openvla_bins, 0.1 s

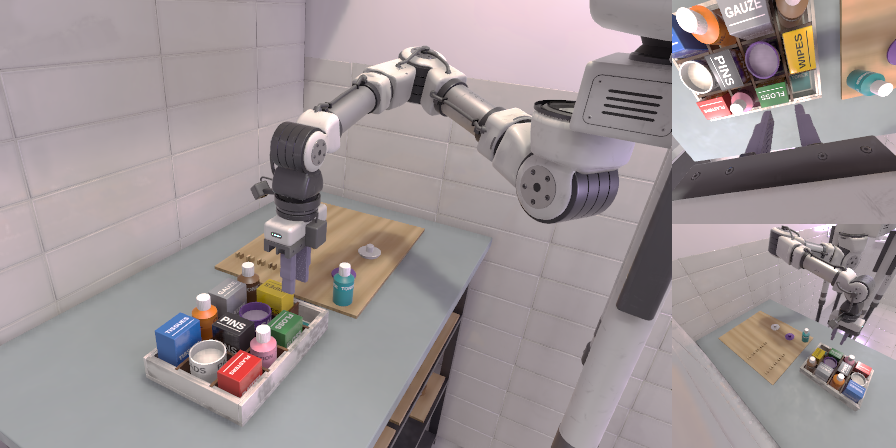R -66 91 762, -6 90 44, 46 -37 81, 31. Base. Camera 562, 6 -90 -44

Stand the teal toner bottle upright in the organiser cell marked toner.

138 121 143 128 128 128 71 128 128 128
